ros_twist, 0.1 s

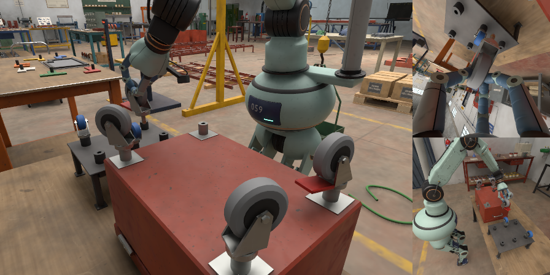R 519 -61 359, 9 -67 -73, 99 13 1, 15, tips 0 -24 146, 6 9 142, -6 9 141. Base. Camera 809 569 523, -58 -70 -42, -77 64 -1

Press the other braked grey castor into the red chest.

twist: {linear: {x: -0.150, y: 0.172, z: 0.059}, angular: {x: -0.05, y: -0.01, z: 0.53}}
gripper: {position: 0.015}
thumb: {thumb_x: 0.000, thumb_y: 0.000, thumb_z: 0.000}
index: {index_x: 0.000, index_y: 0.000, index_z: 0.000}
middle: {middle_x: 0.000, middle_y: 0.000, middle_z: 0.000}
cmd_vel: {linear: {x: 0.000, y: 0.000}, angular: {z: 0.00}}
